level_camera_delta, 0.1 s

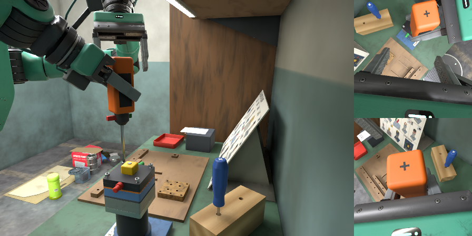R -100 66 468, 63 61 48, 61 -1 -79, 42. L -123 13 537, 12 89 -43, -97 1 -26, 90. Base. Camera 387, 0 24 97, 100 -1 0

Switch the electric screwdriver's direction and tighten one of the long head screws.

R504475492500502500490 L500500500500500500500 B500500500
